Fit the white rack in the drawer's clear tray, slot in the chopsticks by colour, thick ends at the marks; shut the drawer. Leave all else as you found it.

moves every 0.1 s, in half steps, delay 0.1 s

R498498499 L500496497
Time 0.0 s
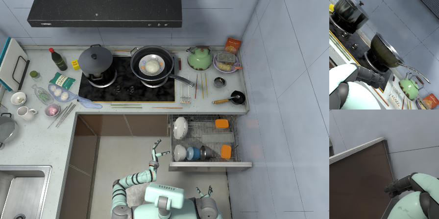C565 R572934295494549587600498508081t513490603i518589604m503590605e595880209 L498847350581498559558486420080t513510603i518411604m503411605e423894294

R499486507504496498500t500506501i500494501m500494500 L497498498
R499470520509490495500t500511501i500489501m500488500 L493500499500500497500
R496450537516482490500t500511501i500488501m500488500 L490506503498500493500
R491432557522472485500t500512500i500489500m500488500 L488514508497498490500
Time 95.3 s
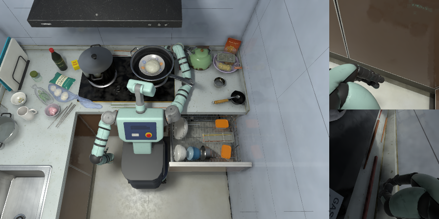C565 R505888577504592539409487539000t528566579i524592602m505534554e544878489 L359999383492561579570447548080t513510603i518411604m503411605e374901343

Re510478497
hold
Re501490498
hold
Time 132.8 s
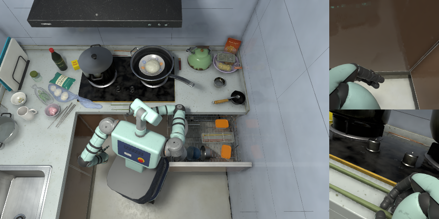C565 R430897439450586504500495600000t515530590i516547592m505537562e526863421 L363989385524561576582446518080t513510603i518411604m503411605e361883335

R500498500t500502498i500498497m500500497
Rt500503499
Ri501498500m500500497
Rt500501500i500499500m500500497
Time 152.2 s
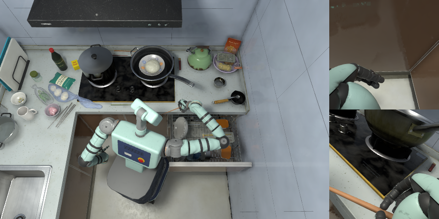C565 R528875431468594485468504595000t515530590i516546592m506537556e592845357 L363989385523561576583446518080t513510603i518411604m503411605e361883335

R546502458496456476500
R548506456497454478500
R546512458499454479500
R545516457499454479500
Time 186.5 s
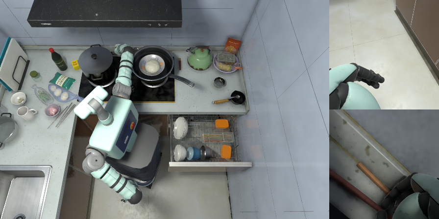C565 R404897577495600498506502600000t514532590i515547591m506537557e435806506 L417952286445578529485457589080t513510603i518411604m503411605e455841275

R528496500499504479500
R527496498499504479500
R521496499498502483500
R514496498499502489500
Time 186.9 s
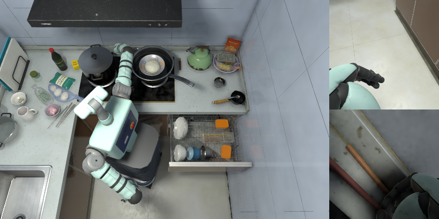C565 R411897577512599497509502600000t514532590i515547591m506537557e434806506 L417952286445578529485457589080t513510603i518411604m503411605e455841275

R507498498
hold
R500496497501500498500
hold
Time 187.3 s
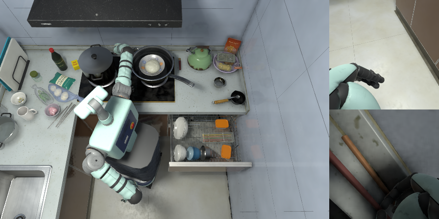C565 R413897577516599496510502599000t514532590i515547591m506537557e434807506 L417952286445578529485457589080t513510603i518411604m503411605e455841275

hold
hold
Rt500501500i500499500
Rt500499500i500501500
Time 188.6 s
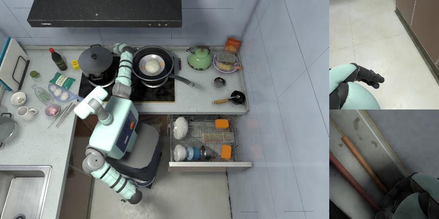C565 R413896577517598496510502599002t514529590i515551592m506536560e434806506 L417952286445578529485457589080t513510603i518411604m503411605e455841275

R490488500499498507500
R481490498500496513500
R474492497499494520500m499500501
R470492499498494522500
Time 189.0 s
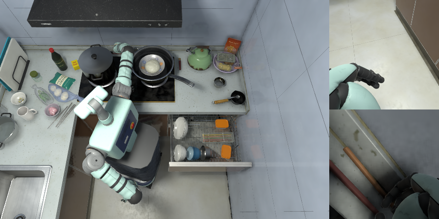C565 R410895577509600496508503600003t514528591i515551592m506536562e435804506 L417952286445578529485457589080t513510603i518411604m503411605e455841275

R467494499500494523500
R470494499500494523500
R473494499498494522500
R476494498499496517500
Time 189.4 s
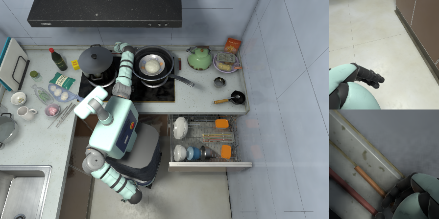C565 R401894577490599495502505600003t514528591i515550592m505536562e436804506 L417952286445578529485457589080t513510603i518411604m503411605e455841275

R483496499500498513500
hold
hold
R498496499
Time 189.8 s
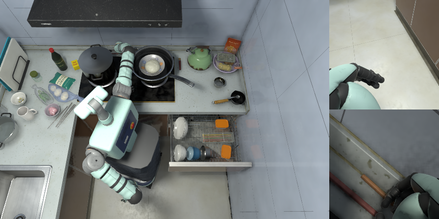C565 R399894577485599495501505600003t514528591i515550591m505536562e437805506 L417952286445578529485457589080t513510603i518411604m503411605e455841275

hold
R498498499502500501500
R501500498506500502500
R502504497510498503500i499501501
R501508496508498503500
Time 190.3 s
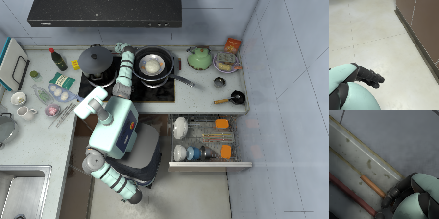C565 R399894577484599498500502600003t514528591i515550591m505536562e437805506 L417952286445578529485457589080t513510603i518411604m503411605e455841275

R500508497
R500508497
R500506497i500500499
R498504499
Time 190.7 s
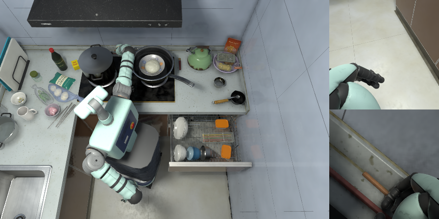C565 R399897577482598500500500600003t514528591i515551592m505536562e437806506 L417952286445578529485457589080t513510603i518411604m503411605e455841275

R498502499
R500502497
hold
Rt500499500
Rt500498500
Rt500501500i500497500
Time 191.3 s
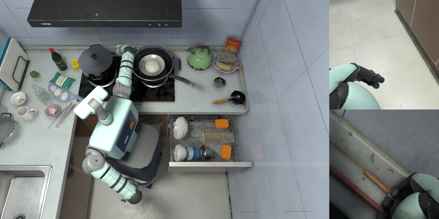C565 R400897577482598500500500600001t515530590i515551591m505536562e436807506 L417952286445578529485457589080t513510603i518411604m503411605e455841275

R498500499503500500500t500504500i501495500
R498500499506500499500
R500498497507500501500t500499500i500499500
R500498497507500501500t500500499i500498499
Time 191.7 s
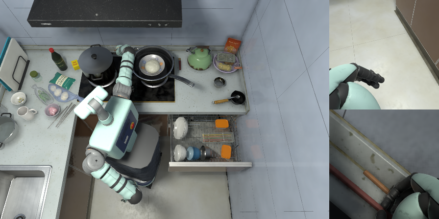C565 R399898577483598502500498600000t515532590i516548592m505536562e437807506 L417952286445578529485457589080t513510603i518411604m503411605e455841275

Rt500502499i500497498m501500497
R498500499
Ri501496498
Rm500500497
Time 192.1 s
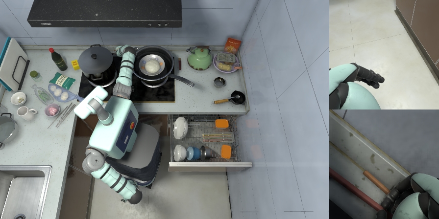C565 R399898577482598505500495600000t515532589i515548591m506536560e438807506 L417952286445578529485457589080t513510603i518411604m503411605e455841275

Rt501502499
Rm500500497
hold
hold
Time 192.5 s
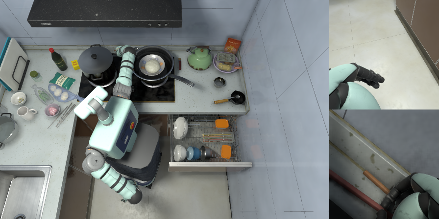C565 R400898577482598505500495600000t515532589i516548591m506536556e438807506 L417952286445578529485457589080t513510603i518411604m503411605e455841275

R498492499i500497499m500501498
R498486499t500502500m500501499
R498476499t500501500i500498499
R498466499m500500501
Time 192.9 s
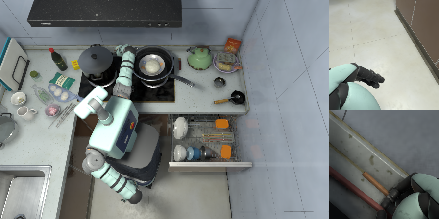C565 R399896577482598505500495600000t515532590i515548592m506537555e438806505 L417952286445578529485457589080t513510603i518411604m503411605e455841275

R500462497m500500502
R501466498
R501480498
hold
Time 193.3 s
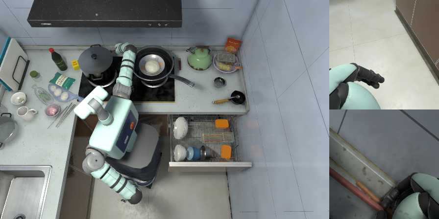C565 R400890577482598505500495600000t515531590i515548592m506537556e440801505 L417952286445578529485457589080t513510603i518411604m503411605e455841275

R498496499
hold
R500494497
R505484494498504506500
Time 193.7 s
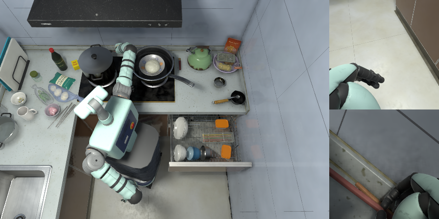C565 R399889577482598505500495600000t515531590i515548592m506537557e440801505 L417952286445578529485457589080t513510603i518411604m503411605e455841275

R509472492496510512500
R516458490492518519500
R520444488488522524500
R520428488489522527500
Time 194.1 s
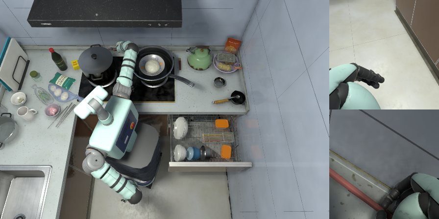C565 R402883576472596503510500599000t515531590i515548591m506537557e443796504 L417952286445578529485457589080t513510603i518411604m503411605e455841275

R514416488492520527500
R504406488496514517500
R496400489500506510500
R482400491507494501500
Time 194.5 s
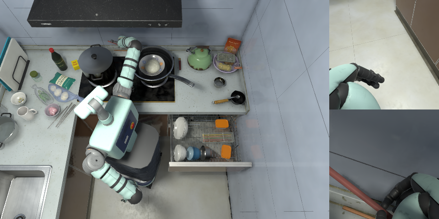C565 R404863574457590503523507597000t515531590i515548591m506537557e451783499 L417952286445578529485457589080t513510603i518411604m503411605e455841275

R469402493512486492500
R458406495516480487500
R451412494518474484500
R447418493518474484500
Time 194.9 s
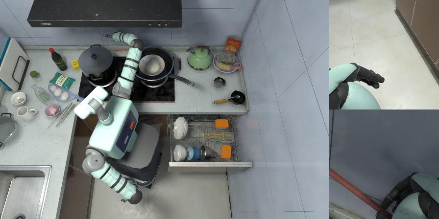C565 R397843573462592508511496599000t515531590i515548591m506537557e455775494 L417952286445578529485457589080t513510603i518411604m503411605e455841275

R440422488517474485500
R432428479514472486500
R427436470510470487500
R423446462506470492500
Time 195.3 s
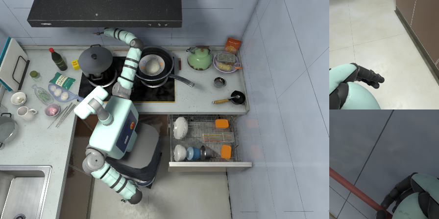C565 R383827570471595512488485598000t515531590i515548591m506537557e454775494 L417952286445578529485457589080t513510603i518411604m503411605e455841275

R422454453501472496500
R422464448495472496500
R420474444494470498500
R420480444494470501500
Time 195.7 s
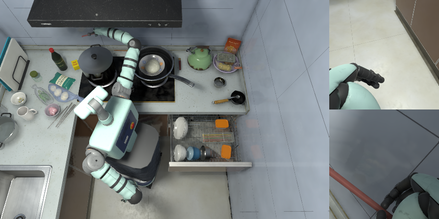C565 R366818559474596505466486593000t515531590i515548591m506537557e450778497 L417952286445578529485457589080t513510603i518411604m503411605e455841275

R418482445494470501500
R421484455496472502500
R425486466500476503500
R435488479503482505500e454516512
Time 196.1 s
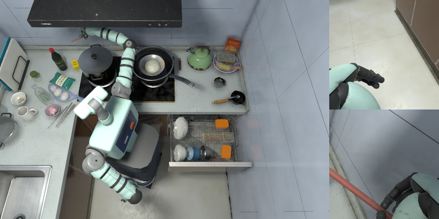C565 R348815548473596496447489584000t515531590i515548591m506537557e442784501 L417952286445578529485457589080t513510603i518411604m503411605e455841275

R449490490505488504500e464512507
R465490495505492504500
R481494498
R491494498
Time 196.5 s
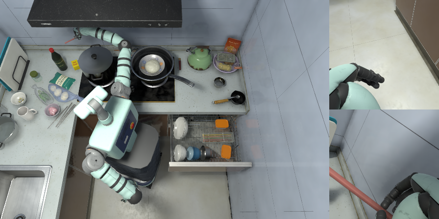C565 R338814547471596496440485579000t515531590i515548591m506537557e433788503 L417952286445578529485457589080t513510603i518411604m503411605e455841275

R497496498502500501500
hold
hold
hold
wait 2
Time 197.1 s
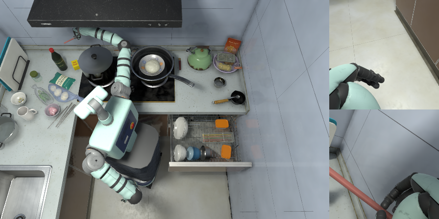C565 R337813547471596497440484578000t515531590i515548591m506537557e432788504 L417952286445578529485457589080t513510603i518411604m503411605e455841275

R502496497
hold
hold
hold
B501501496
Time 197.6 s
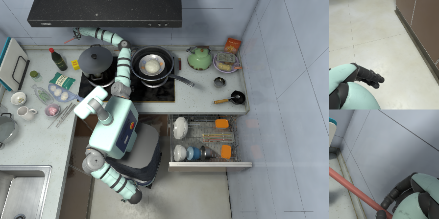C565 R338813547471596497440484578000t515531590i515548591m506537557e433788504 L417952286445578529485457589080t513510603i518411604m503411605e455841275

B503506483
B506512467
B509516452
B511519442
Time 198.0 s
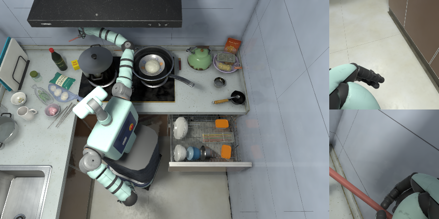C565 R348814550470595499446484583000t515531590i515548591m506537557e438788501 L408952284447578533492457590080t513510603i518411604m503411605e448841272

B512521437
B512521438
B511519444
B509515455
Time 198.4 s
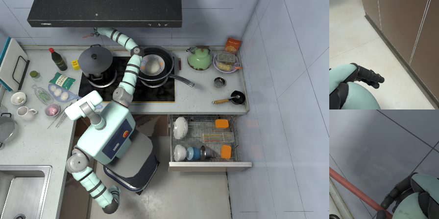C565 R375813555471596505462484591000t515531590i515548591m506537557e454788490 L384952282454578542509457590080t513510603i518411604m503411605e422841263

B505510471
B502504487
B500500494
B497498490
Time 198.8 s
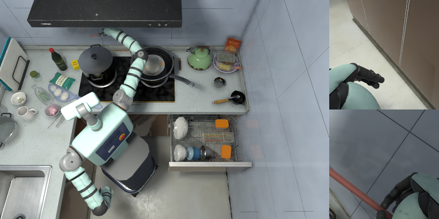C565 R386813555471596507469484594000t515531590i515548591m506537557e462788483 L374952283458578546516457589080t513510603i518411604m503411605e408841260

B495496481
B494495472
B492494464
B491493457
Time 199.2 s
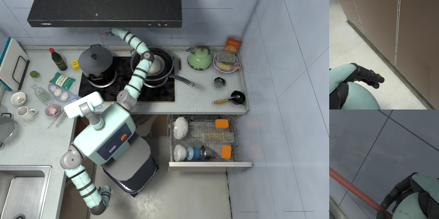C565 R403814557472596509476484596000t515531590i515548591m506537557e471788480 L372952286461578548522457587080t513510603i518411604m503411605e405841261

B489493451
B487492444
R501494496 B486490438
B485490433
